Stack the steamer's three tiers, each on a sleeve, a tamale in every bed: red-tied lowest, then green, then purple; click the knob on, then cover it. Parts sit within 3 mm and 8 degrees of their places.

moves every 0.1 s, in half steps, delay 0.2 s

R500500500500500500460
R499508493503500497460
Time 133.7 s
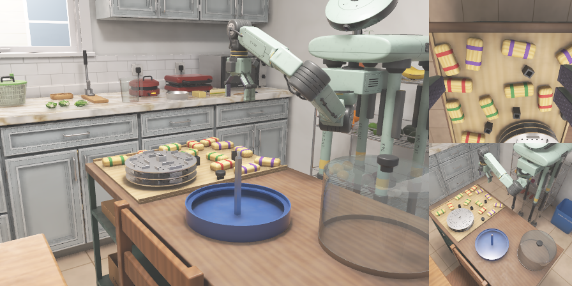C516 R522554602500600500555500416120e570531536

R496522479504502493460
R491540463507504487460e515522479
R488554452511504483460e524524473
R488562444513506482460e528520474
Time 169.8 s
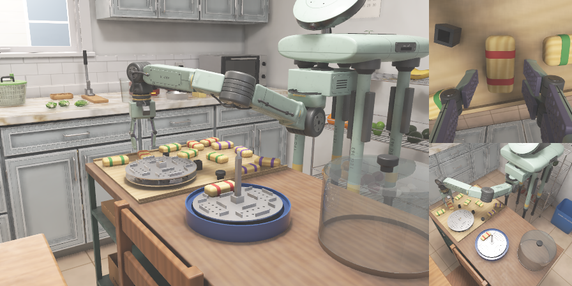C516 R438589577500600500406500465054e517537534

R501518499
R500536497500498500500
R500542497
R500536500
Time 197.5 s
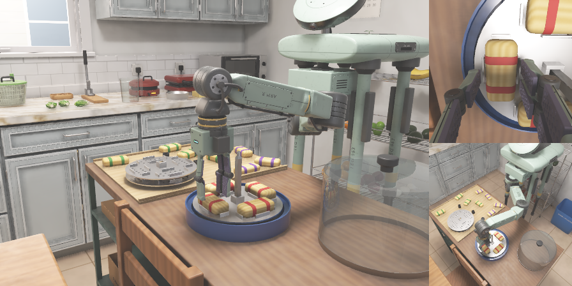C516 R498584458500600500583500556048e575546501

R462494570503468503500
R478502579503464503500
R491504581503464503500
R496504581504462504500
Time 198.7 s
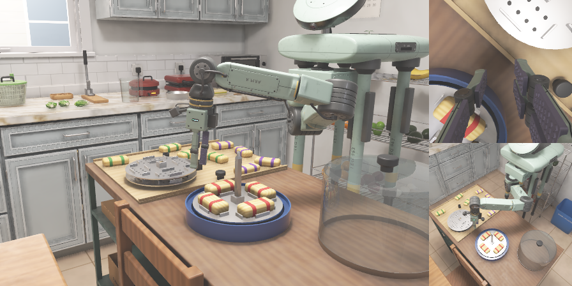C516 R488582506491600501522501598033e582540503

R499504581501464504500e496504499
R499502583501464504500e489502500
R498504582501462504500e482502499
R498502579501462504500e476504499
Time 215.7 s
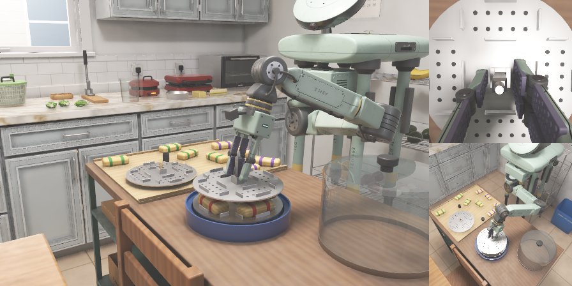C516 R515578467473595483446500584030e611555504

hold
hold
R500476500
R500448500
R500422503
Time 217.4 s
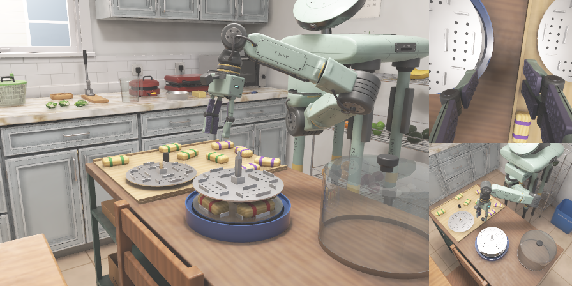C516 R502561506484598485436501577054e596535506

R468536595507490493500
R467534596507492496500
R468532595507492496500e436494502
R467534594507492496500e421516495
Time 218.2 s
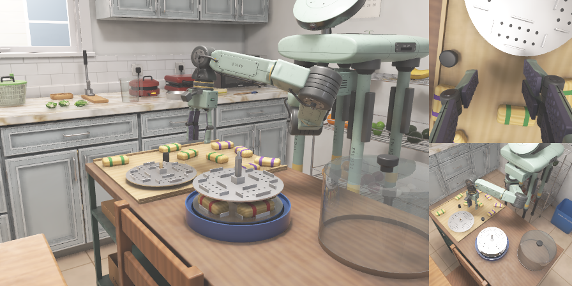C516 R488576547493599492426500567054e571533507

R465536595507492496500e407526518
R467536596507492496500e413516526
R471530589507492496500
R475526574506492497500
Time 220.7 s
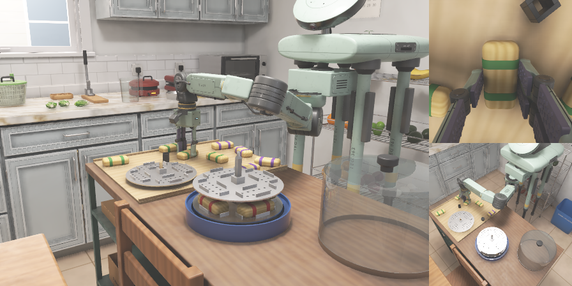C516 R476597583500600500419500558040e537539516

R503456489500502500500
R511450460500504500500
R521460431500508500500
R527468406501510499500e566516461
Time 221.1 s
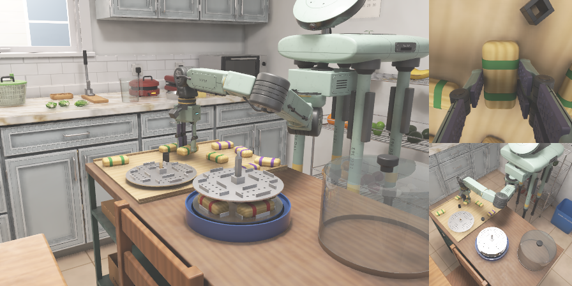C516 R476591581500600500419500559040e538537516

R529474399501510499500
R529476397499512499500
R530476398499512499500
R529476399499510499500
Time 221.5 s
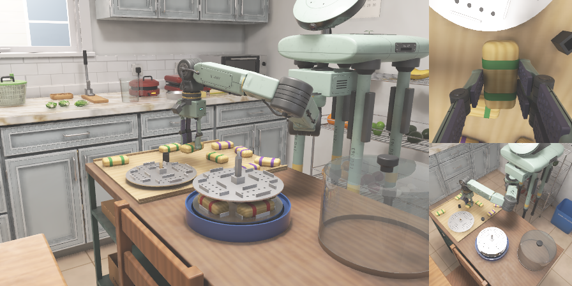C516 R482585561500600501424499564040e552539509

R529478397499510499500
R529478399499512499500
R529476399499512501500e562488497
R527476398499510501500e558482501
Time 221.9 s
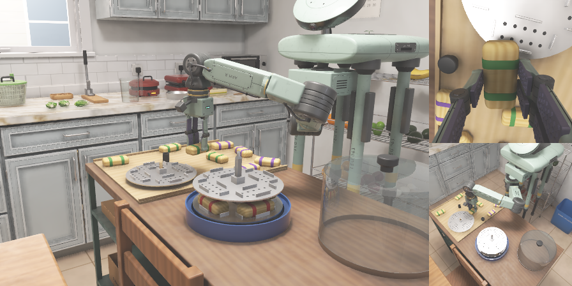C516 R489580539500600501429500571040e567542504

R529476397499510499500
R527478401499512499500
R529478399500512500500e541480507
R530476398499510501500e535474510
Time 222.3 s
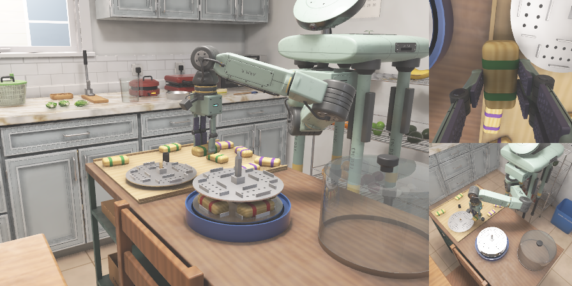C516 R495575517500600501435500576040e579540503

R529474399497510500500
R527478401497512500500
R526484405500512500500
R521502431500508500500
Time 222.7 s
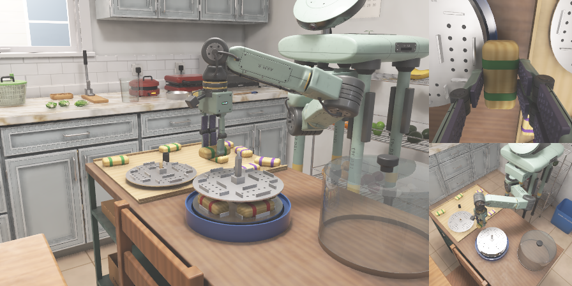C516 R501569495500600501442500582040e586538504

R510520459
R501520484497502500500
R500508497
hold
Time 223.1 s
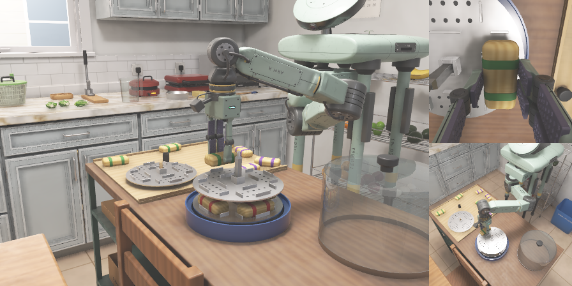C516 R505571482500600501446499584040e587540503

hold
R500514500
R500526500500498500500
R499528499
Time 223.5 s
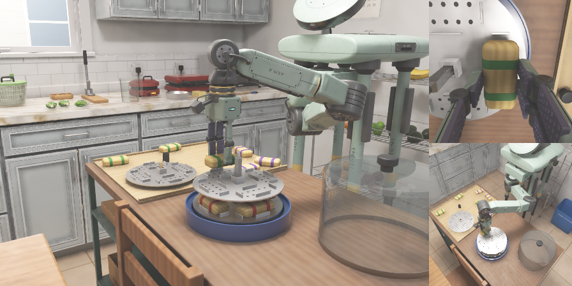C516 R505571482500600500447500584040e587540503

R497522500
R499512501
R501504501500500500510
R501500499500500500508
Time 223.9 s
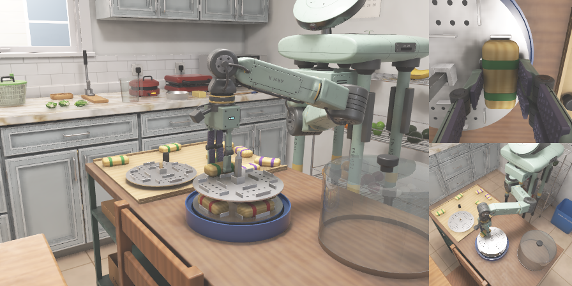C516 R505577482500600500446500584040e588543502

R500500500
hold
hold
hold
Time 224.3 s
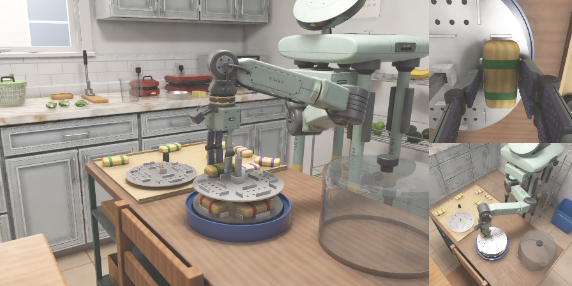C516 R505577482500600500446500584048e589543502

R500478500
R500456503500502500500
R499446521500510500500
R499452544500520500506
R499478564500528500500
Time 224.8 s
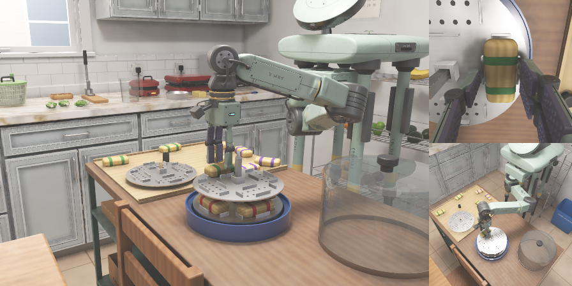C516 R505573482500600500446500584048e588541503

R499506575500534500500e514490506
R498522582501538499500e516486507
R498524585501538499500
R496522583500536500500
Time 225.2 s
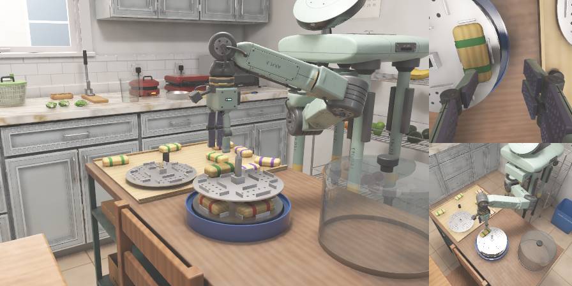C516 R504567492500600500460500592054e589537504

R498524582501536501500
R498524585503538500500
R498522585503538500500
R496522583501538499500
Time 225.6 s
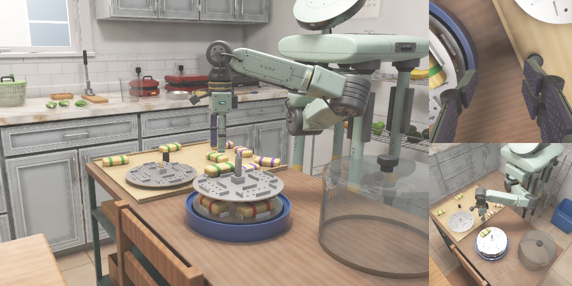C516 R504572510500600499487501599054e590538504

R498524585501538499500
R498522582503538500500
R498522582501538501500
R498524585500538500500
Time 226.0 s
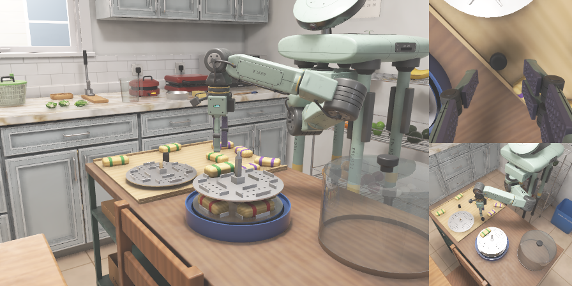C516 R503577529500600499516501599054e586540503

R498522582501536499500
R498522582503538500500
R499522583501538501500
R498524585500538500500
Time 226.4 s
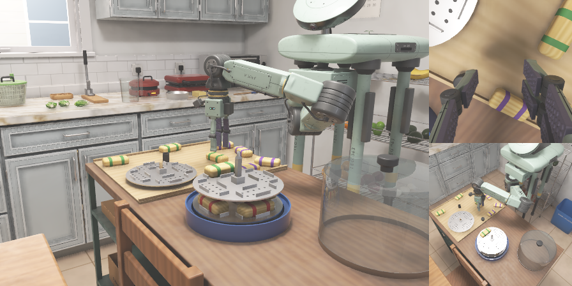C516 R503582549500600499546500589054e578541503

R498522579501536499500
R498518562501528499500
R499512544501520501500
R499506524501512501500
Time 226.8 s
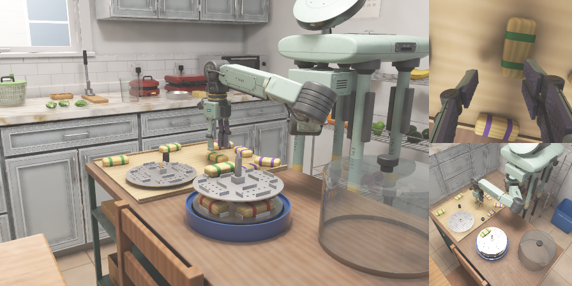C516 R503587567500600499569500572054e565542504

hold
R500500500
hold
R500502500
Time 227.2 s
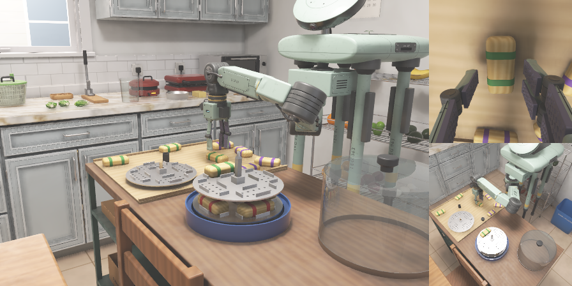C516 R502589573500600500576500565054e560542505

R500518500
R500534500
R500538500
R500534500
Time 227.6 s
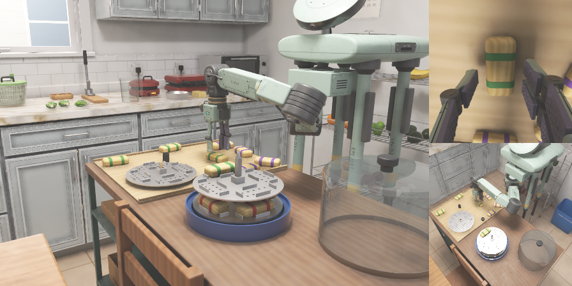C516 R503592573500600500576500565054e560543505

R500520500
hold
hold
R500500500500500500481
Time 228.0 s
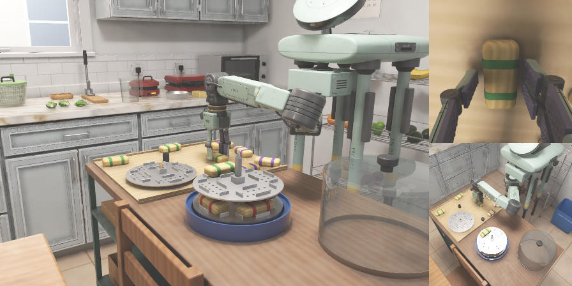C516 R503597573500600500576500565054e560546504

hold
hold
hold
hold
hold
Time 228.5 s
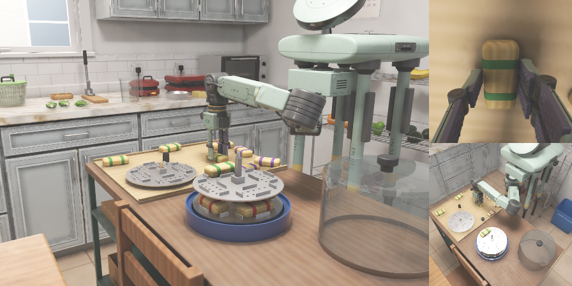C516 R503597573500600500576500565040e560546504

hold
hold
R500478500
R501454496500498500500
R507440484500494500500
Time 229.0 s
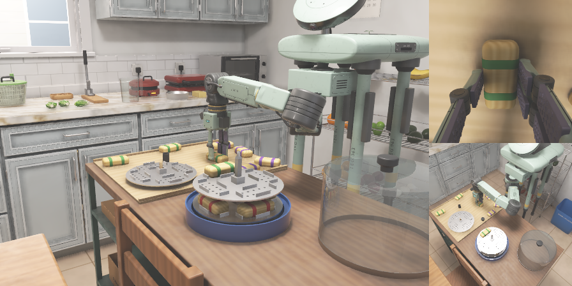C516 R503597573500600500576500565040e560546504

R514438466500488500500
R522450438500478500500
R529468416500470500500
R536478404500466497500
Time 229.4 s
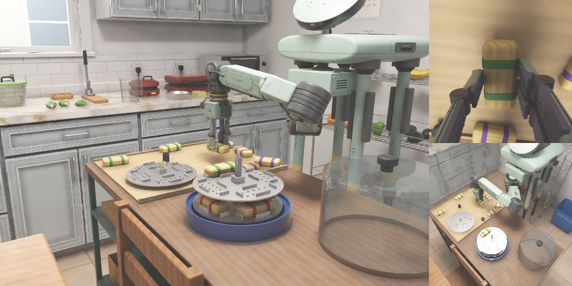C516 R504586569500600500573500569040e565542504

R537480399500466497500e606484503
R537482399499466499500e606478512
R537482402497464500500
R536484401497464500500
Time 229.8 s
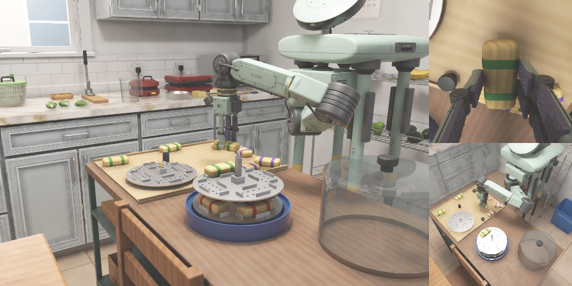C516 R511580550500600501555499584040e585541503

R536482401500466500500
R537482399500466500500e571476528
R537482399499466499500e564466532
R537482399497464500500
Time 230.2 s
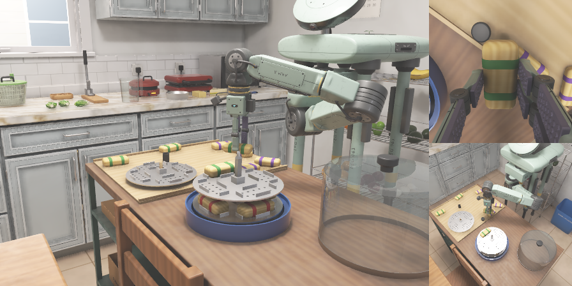C516 R519576528500600501531499595040e603542505

R535484402497466500500
R536482401499464499500
R537480402499464499500
R536482401499464499500
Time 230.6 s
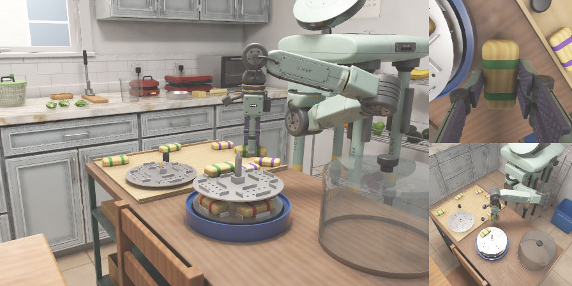C516 R527573506500600501505499600040e614538510

R533484401499466499500
R523484399497466500500
R508482398497466500500
R484484400499468499500
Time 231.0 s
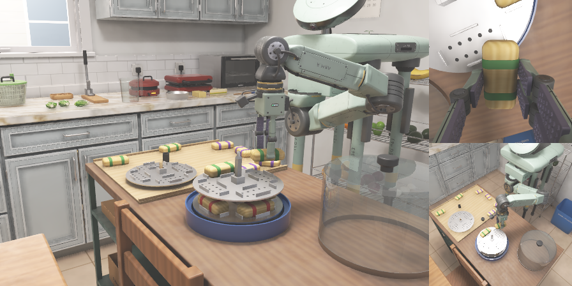C516 R535569485500600501478499598040e616537512

R461488403499472499500
R443496413497476500500
R436506423496478501500
R452526452497486500500
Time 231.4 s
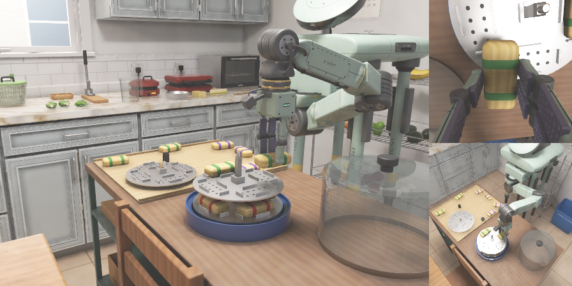C516 R534565463501600502456499590040e605535508

R473538479497494500500
R491528494
hold
hold
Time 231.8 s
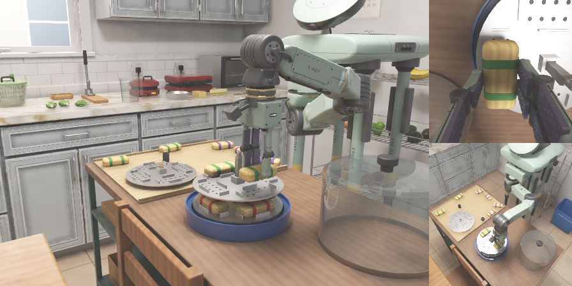C516 R525569452501600501446499584040e592537505

hold
R497512500
R497526500500502500500
R500530500
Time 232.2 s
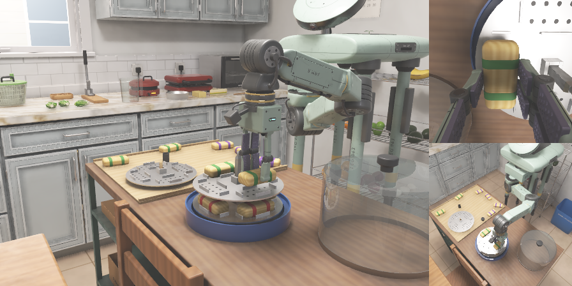C516 R524571452500600500446500584040e592537505

R500522500
R499512501
R499504501500500500510
R500500500500500500508
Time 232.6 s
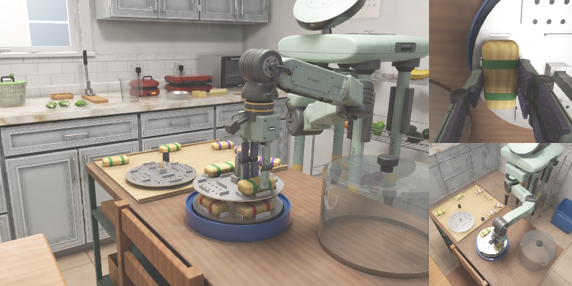C516 R524577452500600500447500585040e594540504

hold
hold
hold
hold
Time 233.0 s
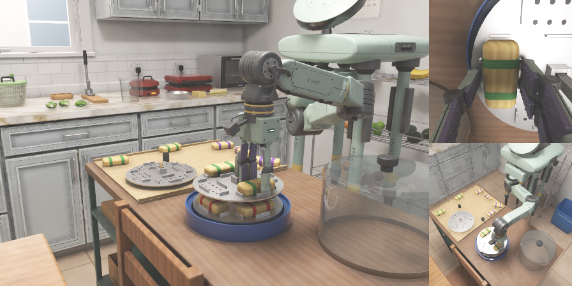C516 R524577452500600500447500585050e594540504

hold
hold
R500474500
R499446501
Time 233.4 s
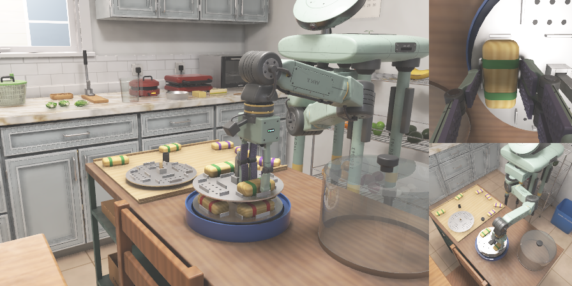C516 R524577452500600500447500585048e594540504

R492420509
R482410519
R461422540
R443450558500502500506
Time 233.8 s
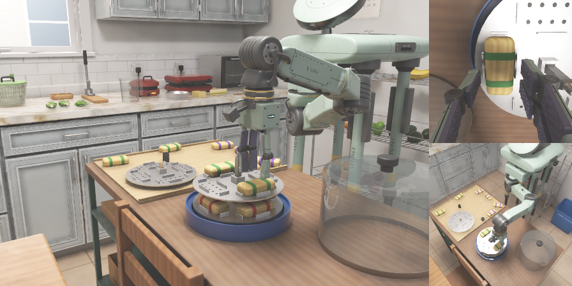C516 R523567452500600500447500585048e590535505

R430482571
R424504577
R424516577500502500500
R424520577
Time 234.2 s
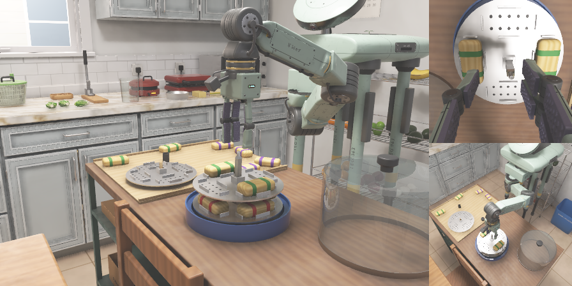C516 R512555464500600500448500585054e583529508

R424522577
R423522578501502501500
R424522577
R423522578500502500500
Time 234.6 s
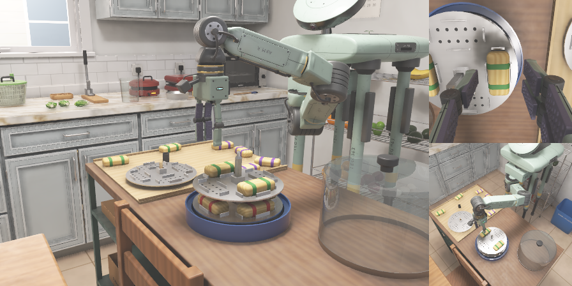C516 R496559481500600500448500586054e576529508

R426520576500502500500
R424520577
R426520576501502501500
R424520577
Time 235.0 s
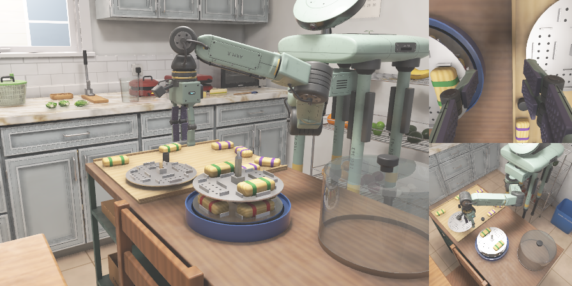C516 R479564498500600500450501587054e564529510

R423522578500502500500
R426520576500502500500
R424520577501504501500
R423520578
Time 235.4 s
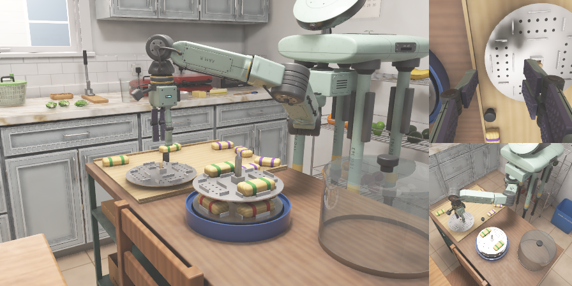C516 R463569514501600500451500587054e550530514

R426522576
R424522577499502501500
R424522577
R424520577
